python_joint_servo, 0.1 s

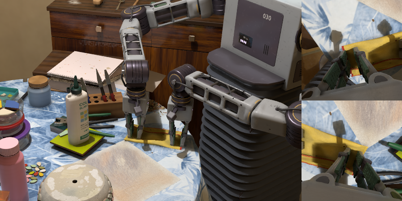R joints 72 33 -84 95 75 -88 17, 557 -83 781, 0 -1 -100, 71 -70 0, 20. L joints 66 32 -81 110 69 -93 122, 459 33 782, 1 0 -100, 71 -70 0, 20. Torso joints 255. Camera 1283 1019 1659, -50 -71 -50, -82 56 3
right.servo_j([1.265, 0.571, -1.468, 1.663, 1.306, -1.536, 0.292])
right.gripper.move(0.020)
left.servo_j([1.152, 0.554, -1.418, 1.925, 1.204, -1.620, 2.127])
left.gripper.move(0.020)
torso.move(0.255)

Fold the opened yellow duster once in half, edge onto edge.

right.servo_j([1.264, 0.571, -1.468, 1.662, 1.307, -1.534, 0.290])
left.servo_j([1.154, 0.542, -1.418, 1.926, 1.204, -1.625, 2.139])
